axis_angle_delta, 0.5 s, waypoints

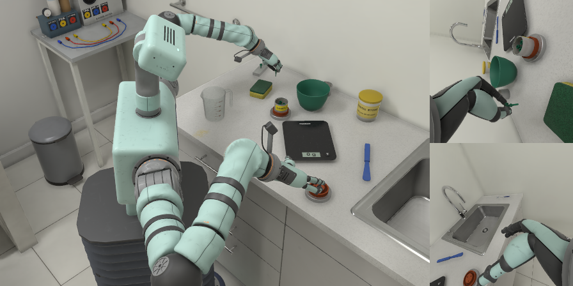R 395 -242 296, 49 68 -54, 65 -70 -29, 81, tips 13 -10 103, 18 89 104, 3 90 105. L 502 531 119, 39 39 -83, -70 72 0, 1, tips 13 -31 104, 13 -50 105, 5 -37 58. Base. Camera 127 -990 1031, 6 77 -64, 99 -11 -4

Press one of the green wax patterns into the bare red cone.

right position: 0.0 0.0 0.0; rotation: 0.95 -0.28 0.16 0.1
left position: 2.7 -19.1 1.1; rotation: -0.03 0.00 -1.00 28.8; gripper: 0.0; thumb: 0.0 -0.3 -0.1; index: 0.0 0.2 -0.1; middle: 0.0 0.0 0.0
base: 0.0 0.0 0.0
